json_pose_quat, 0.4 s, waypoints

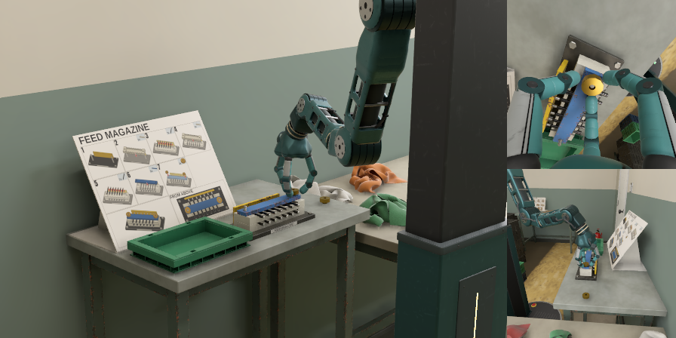R 514 -125 79, 0 0 -100, -100 -2 0, 36, tips 0 -26 152, 23 13 152, -23 13 152. Base. Camera -1050 1246 707, 76 -60 -27, -62 -78 0
{"arm": {"position": [0.514, -0.125, 0.079], "rotation": [0.001, -0.716, 0.698, 0.003], "gripper": 0.036, "thumb": [0.000, -0.026, 0.152], "index": [0.023, 0.013, 0.152], "middle": [-0.023, 0.013, 0.152]}, "base": [0.000, 0.000, 0.000]}

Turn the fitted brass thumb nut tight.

{"arm": {"position": [0.513, -0.126, 0.079], "rotation": [-0.001, -0.893, 0.449, 0.001], "gripper": 0.037, "thumb": [0.000, -0.027, 0.152]}}
